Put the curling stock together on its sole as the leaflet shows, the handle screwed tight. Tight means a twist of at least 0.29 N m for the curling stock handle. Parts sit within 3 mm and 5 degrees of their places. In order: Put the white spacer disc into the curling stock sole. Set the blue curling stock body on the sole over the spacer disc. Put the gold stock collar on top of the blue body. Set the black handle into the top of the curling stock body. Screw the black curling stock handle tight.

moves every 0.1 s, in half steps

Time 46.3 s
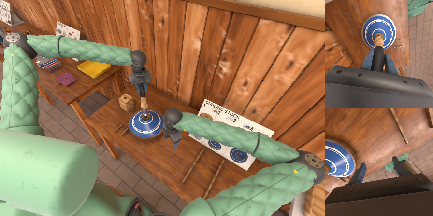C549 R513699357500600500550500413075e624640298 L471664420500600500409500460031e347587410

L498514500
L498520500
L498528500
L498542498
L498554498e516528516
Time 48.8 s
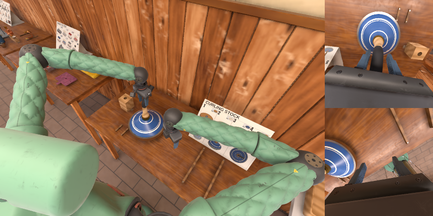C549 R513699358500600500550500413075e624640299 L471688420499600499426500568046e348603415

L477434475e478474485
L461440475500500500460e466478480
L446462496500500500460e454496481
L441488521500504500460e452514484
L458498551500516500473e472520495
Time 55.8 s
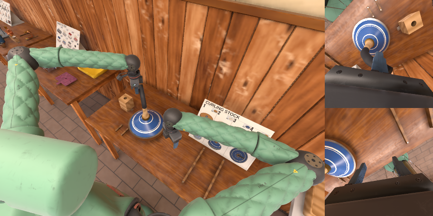C549 R513699357500600500550500413075e624640299 L463677432500600499490501599000e340604413

L587498514e595500533
L588496486e591498529
L580496455e582496522
L564496431e567498516
L536496418e539496509
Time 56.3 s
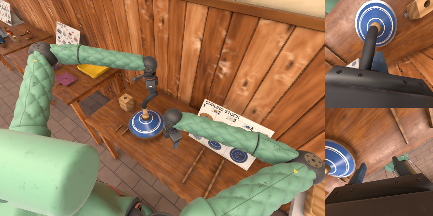C549 R513699357500600500550500413075e624640299 L485677426499600500489500599000e360602418

L509498406e520492502
L476498411e488498497
L449498420e465502492
L426500443e439508487
L411498467e422512481
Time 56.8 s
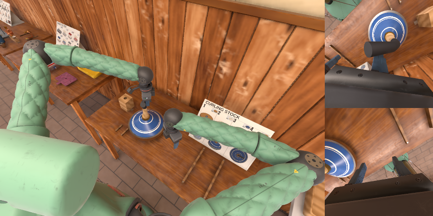C549 R513699357500600500550500413075e624640299 L477677405500600500490500599000e353599416

L407498499e414520478
L414498528e418524476
L429500554e434524480
L445500572e455522487
L473500577e486516498
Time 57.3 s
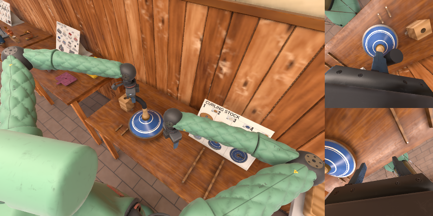C549 R513699357500600500550500413075e624640298 L458678413500600500490500599000e332603410

L497500574e513512510
L515498560e528508515
L523496547e534508518
L523496531e536502516
L520496518
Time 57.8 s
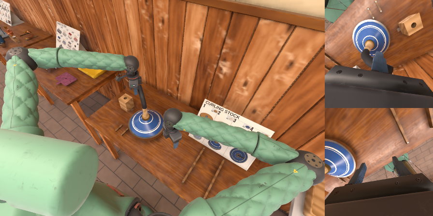C549 R513699357500600500550500413075e624640299 L459678430500600499490501599000e336604412

L517496512
L513498510
L511498507
L509498507
hold
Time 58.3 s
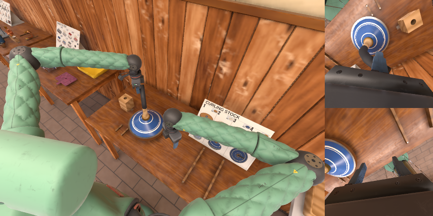C549 R513699357500600500550500413075e624640299 L463678433500600500489500599000e339604413

L506496503
hold
hold
L491492489
L480482480
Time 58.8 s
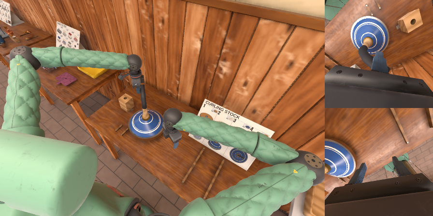C549 R513699357500600500550500413075e624640299 L462678432500600500489500599000e339604413

L482448482
L487416488500500500540e493472489
L466418482500500500540e476472481
L439440473500500500540e449488472
L418462464500500500540e430502464
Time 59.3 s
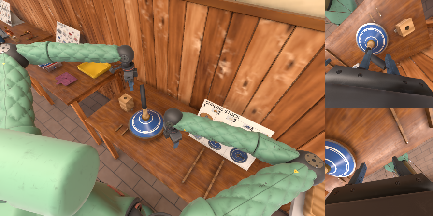C549 R513699357500600500550500413075e624640299 L453661428500600500489500599046e328598406

L410478461500500500534
L406488459
L410492461
L427494467
L450494476e465514476
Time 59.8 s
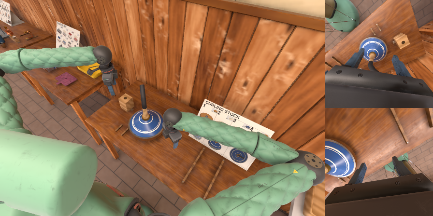C549 R513699357500600500550500413075e624640298 L429658419501600500489500599080e305604394

L478496485e487502490
hold
L502498498
hold
hold
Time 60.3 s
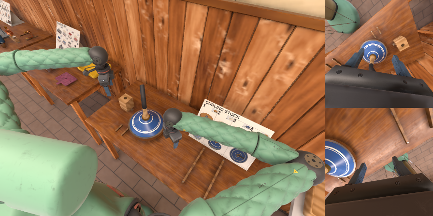C549 R513699357500600500550500413075e624640299 L426658417500600500489500599080e302604391

hold
hold
hold
hold
hold
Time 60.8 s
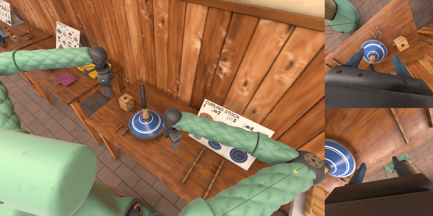C549 R513699357500600500550500413075e624640299 L426658417500600500489500599080e302604391

hold
hold
hold
hold
hold
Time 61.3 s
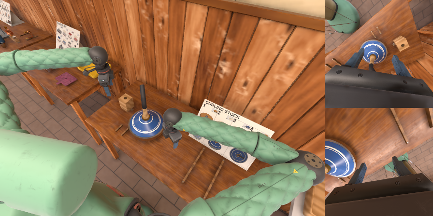C549 R513699357500600500550500413075e624640299 L426658417500600500489500599080e302604391

done
